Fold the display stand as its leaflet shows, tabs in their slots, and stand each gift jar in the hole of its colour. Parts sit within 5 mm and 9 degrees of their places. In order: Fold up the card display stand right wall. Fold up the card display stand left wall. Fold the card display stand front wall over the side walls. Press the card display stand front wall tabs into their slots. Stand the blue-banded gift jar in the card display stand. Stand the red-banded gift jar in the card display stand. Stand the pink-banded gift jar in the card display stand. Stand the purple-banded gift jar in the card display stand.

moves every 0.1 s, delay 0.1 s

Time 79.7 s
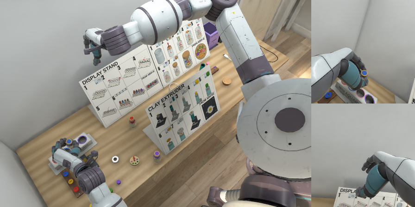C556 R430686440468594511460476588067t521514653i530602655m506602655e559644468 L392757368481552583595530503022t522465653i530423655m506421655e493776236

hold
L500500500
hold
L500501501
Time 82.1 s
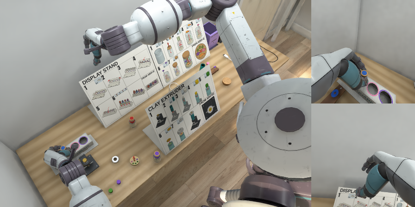C556 R430686440468594511460476588067t521514653i530602655m506602655e559644468 L384778370499577564600503498022t522465653i530423655m506421655e479765244

L500505499
L500503500
hold
hold
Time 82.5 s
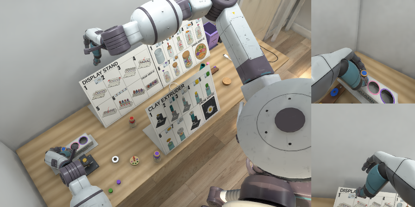C556 R430686440468594511460476588067t521514653i530602655m506602655e559644468 L384780370499577564600503498022t522465653i530423654m506421654e480766244

hold
L500502500t500492498i500505499m500503499
L500503500t499500500i500500501m500500501
Lt500501500i500499500m500499500
L500502500
L500501500t500501500i500499499m500499500
L500498500t500501500m500498500
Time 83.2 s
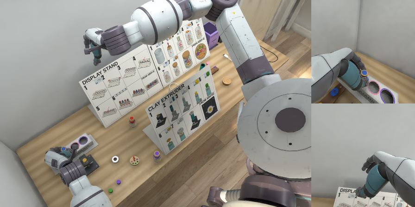C556 R430686440468594511460476588067t521514653i530602655m506602655e559644468 L384780370498577564600503498026t522467653i530421654m506420654e480766244

L500488498t500505500i500495500m500494500
L500478496t500509500i500490500m500490500
L500472495t500510500i500487500m500489500
L502473497t500510500i500487500m500489500e491489495
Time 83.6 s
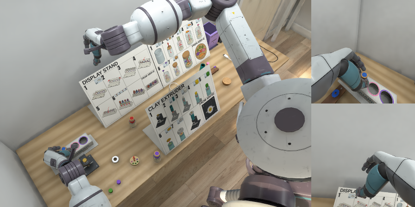C556 R430686440468594511460476588067t521514653i530602655m506602655e559644468 L384775369498577564600503499036t522472653i530416654m506414654e479764243

L509479502500502499500t500511500i500488500m500490500
L519484508500504499500t500509500i500491500m500491500
L532492515501507499500t500505500m500495500
L542498522501509499500
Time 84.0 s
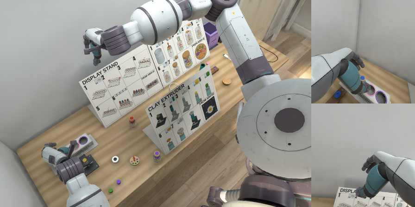C556 R430686440468594511460476588067t521514653i530602655m506602655e559644468 L388766369500577564600503496064t522485653i530400654m506400654e476761242

L547502525501510499500
L547501525502510499500
L547503525502510498500e506507503
L547503525501510498500e504506505
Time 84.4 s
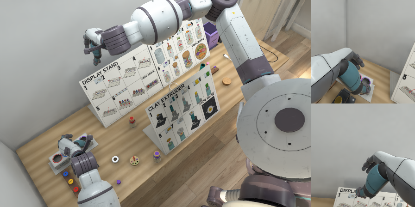C556 R430686440468594511460476588067t521514653i530602655m506602655e559644468 L410766381511575565598502481068t522486653i530398654m506398654e480766243

L546501525501509499500e504506507
L547502525502509499500
L546501525502510498500
L547502525501510498500
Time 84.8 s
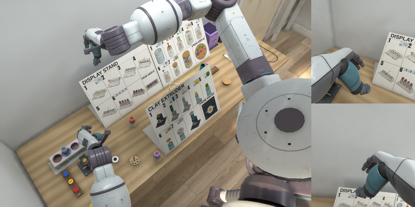C556 R430686440468594511460476588067t521514653i530602655m506602655e559644468 L430766391520574565595501468068t522486653i530398654m506398654e482769247

L546501525501510499500
L546502525502510499500
L547502525502510498500e504506514
L544502523501509498500e503504514
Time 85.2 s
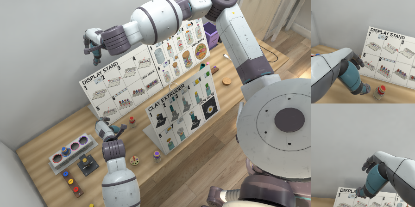C556 R430686440468594511460476588067t521514653i530602655m506602655e559644468 L451767402531572562589500455068t522486653i530398654m506398654e485773253

L528500515501506499500
hold
hold
hold
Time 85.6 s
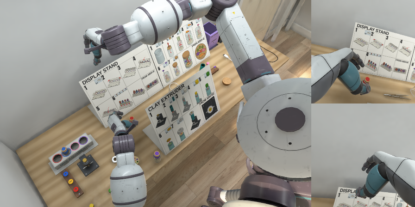C556 R430686440468594511460476588067t521514653i530602655m506602655e559644468 L461767407536571561586500449068t522486653i530398654m506398654e485773255

hold
hold
hold
L499501500
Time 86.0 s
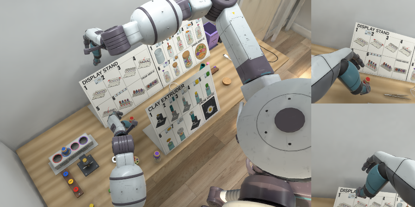C556 R430686440468594511460476588067t521514653i530602655m506602655e559644468 L460767407536571561586500449068t522486653i530398654m506398654e485773255

hold
hold
hold
hold
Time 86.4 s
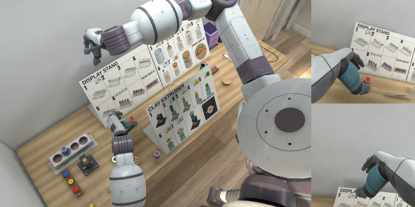C556 R430686440468594511460476588067t521514653i530602655m506602655e559644468 L460768407536571561586500449068t522486653i530398654m506398654e485773255

L502508504t500495500i500504500m500503500
L504517509t500491500i500507500m500507500
L506522511t500489500i500510500m500510500
L505521511t500489500i500510500m500510500
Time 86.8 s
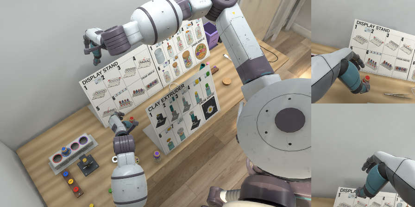C556 R430686440468594511460476588067t521514653i530602655m506602655e559644468 L462773410536571561586500449053t522478653i530405654m506405654e488776257

L504519509t500490500i500511500m500510500
L505516507t499491500i500511500m500510500
L504511505t499491500i500511500m500511500
L502507503t500490500i500510500m500511500
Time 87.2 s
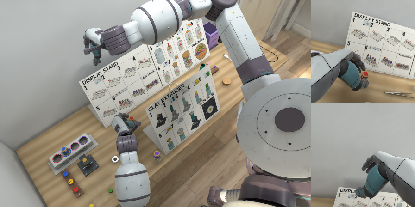C556 R430686440468594511460476588067t521514653i530602655m506602655e559644468 L463780413536571561586500449027t521467653i530419654m506418654e491779259

Lt500495500i500504500m500505500
Lt500497499i500500499m500499500
Lt500490497i500503499m500500499
Lt501485495i499508497m500503498
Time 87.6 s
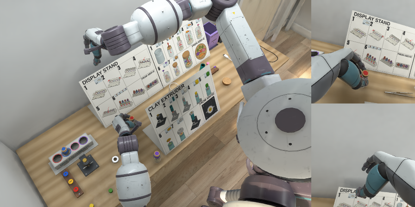C556 R430686440468594511460476588067t521514653i530602655m506602655e559644468 L464780413536571561586500449024t522465654i530421654m506420655e491779259

Lt501485495i499510497m500505498
Lt500484496i500512497m500507498
Li500511497
hold
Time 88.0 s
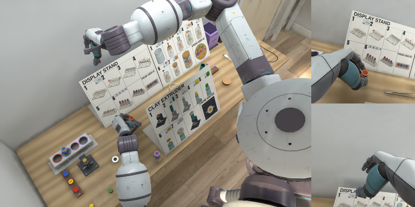C556 R430686440468594511460476588067t521514653i530602655m506602655e559644468 L463780413536571561586500449022t521465653i530423654m505421654e491779259

hold
L500485500e492494502
L500469500e486489505
L499459500e484486508
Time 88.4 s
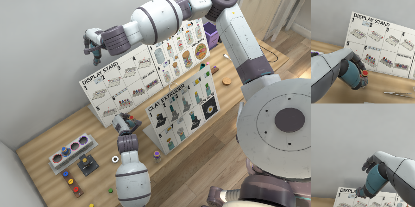C556 R430686440468594511460476588067t521514653i530602655m506602655e559644468 L463774414536571561586500449022t521464653i530423654m505421654e489777260

L500461500e485486508
L498461499
L494464496500500500500
L484469489501497501500
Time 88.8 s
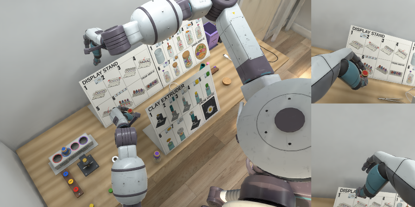C556 R430686440468594511460476588067t521514653i530602655m506602655e559644468 L462758413536571561586500449022t521464653i530423654m505421654e483771263

L473475481503495503500
L465480475504494503500
L461483472505493503500
L459484471505492504500e498495475
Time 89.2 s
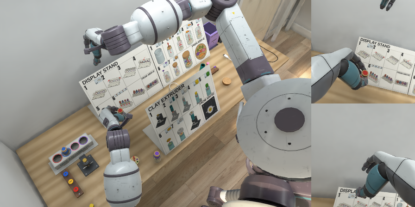C556 R430686440468594511459476588067t521514653i530602655m506602655e559644468 L448749403527569567590506457022t521464653i530423654m505421654e480769256

L458485471505492504500e498494475
L458486471505492504500
L459489472505492504500
L460493473504492504500
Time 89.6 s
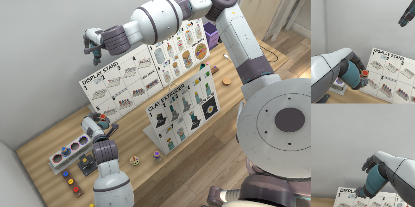C556 R430686440468594511460476588067t521514653i530602655m506602655e559644468 L432744393517566573594513467022t521464653i530423654m505421654e480767248

L460497473504492504500
L461502473505493504500
L461507473505493504500e508503481
L462511474504493503500
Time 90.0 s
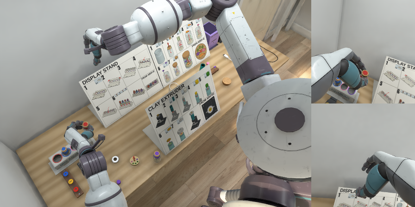C556 R430686440468594511460476588067t521514653i530602655m506602655e559644468 L413743380504561579596521479022t521464653i530423654m505421654e483767239

L462515474504492503500
L463518474505492504500
L463518475505493504500
L463518475504493504500
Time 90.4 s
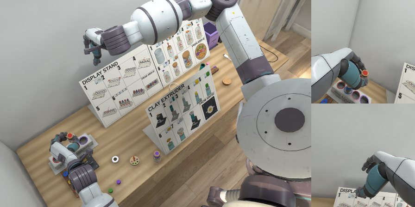C556 R430686440468594511460476588067t521514653i530602655m506602655e559644468 L396750369493556583596527491022t521464653i530423654m505421654e487770234

L462517475504492504500e508506496
L463519475504492503500
L465517476504493503500
L478511485503495502500
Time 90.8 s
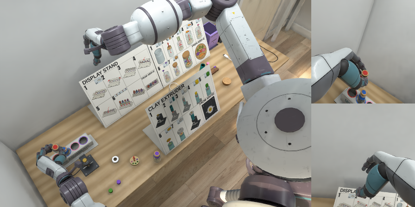C556 R430686440468594511460476588067t521514653i530602655m506602655e559644468 L380757359482550584595531502022t521464653i530423654m505421654e490772232

L493504495
hold
hold
hold
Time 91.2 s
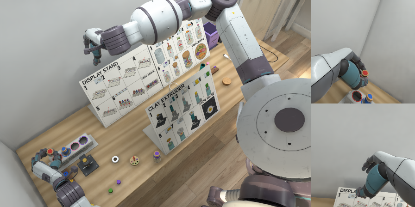C556 R430686440468594511460476588067t521514653i530602655m506602655e559644468 L378758357479549585595532504022t521464653i530423654m505421654e491773233

hold
L499511501502501498500
L499521501504502497500
L499525500
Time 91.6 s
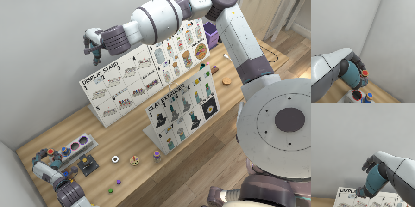C556 R430686440468594511460476588067t521514653i530602655m506602655e559644468 L378762358482547586595530504022t521464653i530423654m505421654e491774233

L500521500501500499500
L502518500
L502515499
L502510497
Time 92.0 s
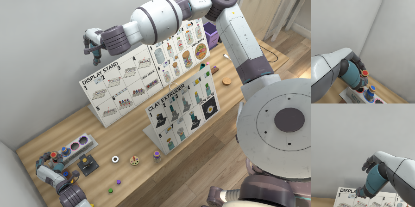C556 R430686440468594511460476588067t521514653i530602655m506602655e559644468 L378770358482547587596529504022t521464653i530423654m505421654e494776233

L503506496
L504504495
L504503496499500499500
L500501500495501495500
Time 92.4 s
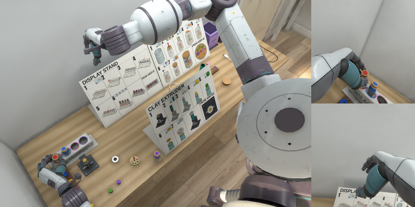C556 R430686440468594511459476588067t521514653i530602655m506602655e559644468 L380772356482547586596528504022t521464653i530423654m505421654e495776231

L495499506490501491500
L492499508486500488500
L492501508485500488500e471476510
L492503509486500488500e472476512
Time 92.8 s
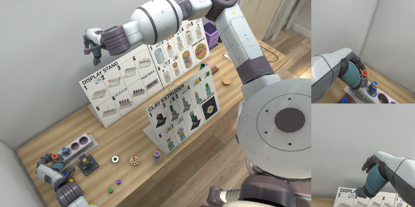C556 R430686440468594511460476588067t521514653i530602655m506602655e559644468 L377773358491563577599514500022t521464653i530423654m505421654e485769234

L493504508487500489500
L495508506491500492500
L497511504495500496500
L499512502
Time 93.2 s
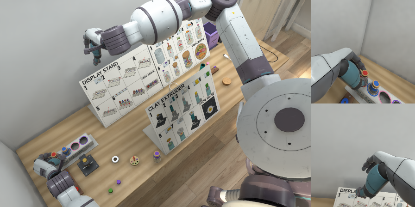C556 R430686440468594511460476588067t521514653i530602655m506602655e559644468 L376777361499573569600502499022t521464653i530423654m505421654e479763238

L499508501499500500500
L499505499
L500503500
L500503500
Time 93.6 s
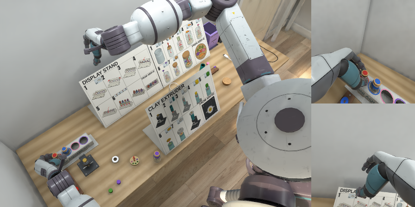C556 R430686440468594511460476588067t521514653i530602655m506602655e559644468 L375780361500574568600501499022t521464653i530423654m505421654e479763240

hold
hold
R514502515500503503500 Lt501492498i500505499m500503499
R530503531500506506500e536513518 L500504499t499500500i500501500m500500501
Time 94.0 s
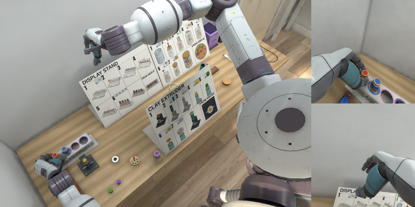C556 R431686442466593511461475589067t522514653i530602655m506602655e562645469 L375780361500574568600502499022t522465653i530422654m505422654e479763240

R540506540500508508500e546517521 L501503500t499500500i500499500m500499500
R540507540500508508500e546519519 L501501501t499500500m500498500
R539510538500508507500e545522517 L500500501t500501500i500499500m500498500
R538510537499508506500e545525515 L499498500i500499500m500498500
